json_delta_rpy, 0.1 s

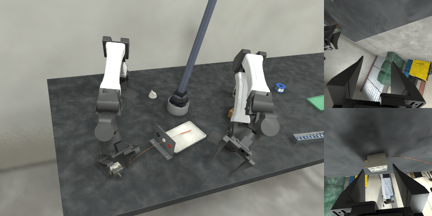R 466 17 30, 19 55 -81, -95 31 -1, 75. L 290 326 112, 78 -23 -58, 8 96 -26, 75. Camera 959 404 840, -69 -35 -63, -53 84 12

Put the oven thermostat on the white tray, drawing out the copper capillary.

{"right": {"position": {"x": 0.0, "y": 2.2, "z": -2.8}, "rotation": {"roll": 0.1, "pitch": -0.1, "yaw": -0.3}}}
